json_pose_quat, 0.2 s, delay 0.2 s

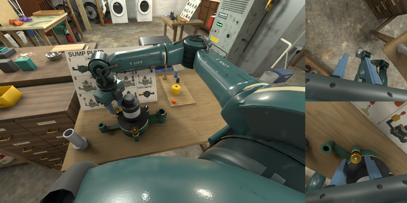R 458 -67 102, 0 0 -100, 51 -86 0, 40. L 339 391 265, -1 0 -100, 29 -96 0, 36. Base. Head -31 47. Camera 98 -41 485, 59 -35 -73, -51 -86 0
{"right": {"position": [0.458, -0.067, 0.102], "rotation": [0.001, -0.965, -0.263, -0.002], "gripper": 0.040}, "left": {"position": [0.339, 0.391, 0.265], "rotation": [0.000, -0.989, -0.145, 0.003], "gripper": 0.036}, "base": [0.000, 0.000, 0.000], "head": [-0.540, 0.817]}

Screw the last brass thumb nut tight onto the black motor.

{"right": {"position": [0.486, -0.127, 0.133], "rotation": [0.001, -0.981, -0.193, -0.003], "gripper": 0.048}}
